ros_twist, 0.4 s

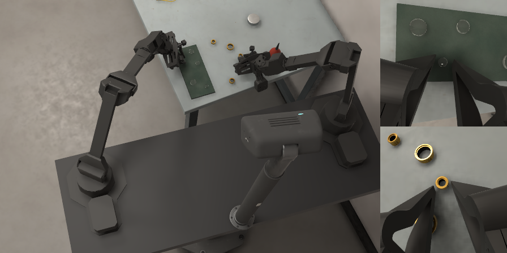R 404 -198 11, 69 12 -72, 17 -98 0, 23. L 452 39 18, -8 -48 -87, -99 14 1, 24. Camera -489 350 1705, 36 -14 -92, -27 -96 4

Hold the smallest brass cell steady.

right_twist: {linear: {x: 0.000, y: 0.000, z: 0.000}, angular: {x: -0.01, y: -0.02, z: 0.00}}
right_gripper: {position: 0.023}
left_twist: {linear: {x: 0.003, y: -0.004, z: 0.000}, angular: {x: -0.02, y: -0.02, z: 0.00}}
left_gripper: {position: 0.024}
